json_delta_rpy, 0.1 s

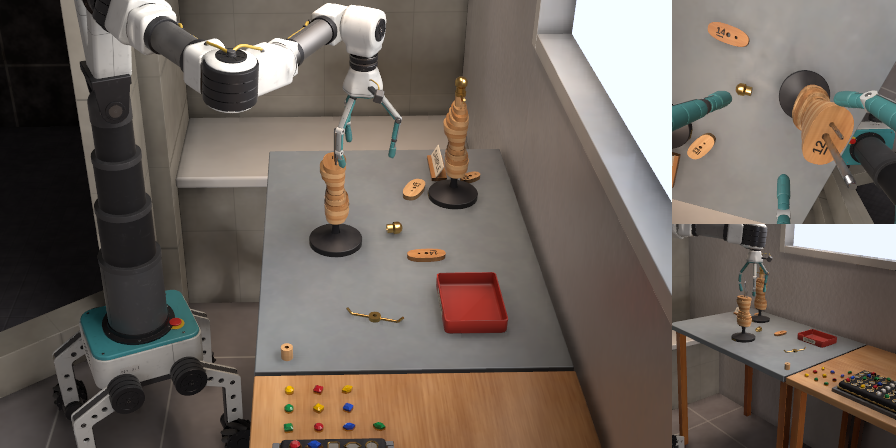R 461 -430 242, -1 1 -100, -85 52 2, 119, tips 0 -67 199, 57 32 199, -57 32 200. Base. Camera -367 -2156 1285, 34 77 -54, 91 -41 0

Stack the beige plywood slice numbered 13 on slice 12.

{"arm": {"position": {"x": 14.5, "y": 0.3, "z": 5.1}, "rotation": {"roll": -0.1, "pitch": 0.1, "yaw": -6.6}}}
